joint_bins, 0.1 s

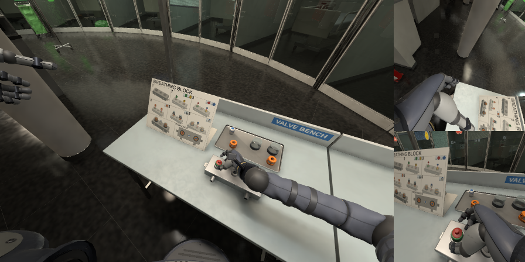R joints 38 44 -74 118 4 -56 116, 488 -54 87, 19 61 -77, 96 -30 0, 34, tips 15 13 124, 15 81 125, 6 44 74, -10 40 66, -21 39 59. L joints 36 112 4 128 95 -92 149, 393 409 509, 71 -27 -65, 6 -90 43, 96, tips 15 12 123, 21 -106 124, 4 -106 125, -13 -107 122, -28 -104 102. Torso joints 770. Base. Camera 129 10 661, 68 8 -73, 12 -99 0

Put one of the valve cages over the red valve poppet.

129 128 129 130 130 124 128 91 128 128 128 128 128 128 128 128 128 128 128 128 128 128 128 128 128 128 128 128 128 128 255 128 128 128 128 128 128 128 128 128 128 128 128 128 128 128 128 128 128 128
